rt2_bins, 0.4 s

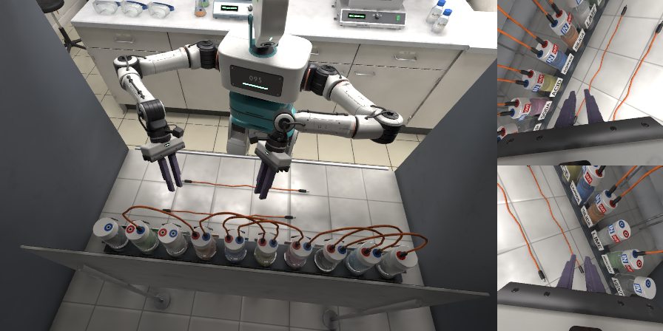R 580 -141 137, 44 31 -84, 88 -34 33, 21. L 509 144 135, 53 -6 -84, -60 -73 -33, 21. Base. Camera 903 232 907, -52 -18 -83, -33 94 1

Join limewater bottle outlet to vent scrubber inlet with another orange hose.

0 103 130 106 88 154 159 212 96 156 106 148 170 96 212 128 128 128
